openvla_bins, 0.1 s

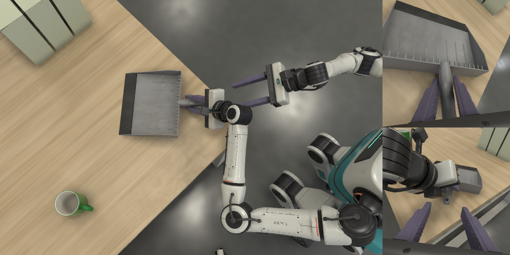R 153 -106 1087, -82 20 54, -5 -96 27, 64. L -6 -91 1174, -58 -21 79, -1 -96 -26, 29. Camera 1148, 0 -25 -97

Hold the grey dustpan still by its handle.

124 129 133 128 130 130 127 131 129 127 127 127 125 0
